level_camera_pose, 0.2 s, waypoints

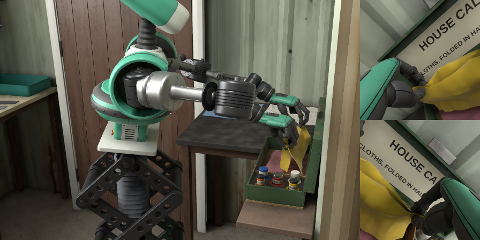R 341 572 1297, 37 92 -13, 89 -39 -23, 0, tips 14 32 124, 24 47 125, 7 48 125, -10 43 56, -22 42 51. L 407 570 1473, 37 92 -13, -84 39 37, 3, tips 15 -48 122, 24 -61 126, 6 -71 124, -10 -43 56, -22 -42 51. Base. Camera 1487, -1 34 94, 100 3 0
R585643574537592487589461477000t500500500i500500500m500500500r500500500l500500500 L602643618537592487416539537003t500500500i500500500m500500500r500500500l500500500 B500500500

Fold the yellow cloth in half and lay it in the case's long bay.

R585643574536592487590462477000t502516495i497492497m499495497l501499501 L602643618536592487415539537000t502489495i499508498m500500499l501501500
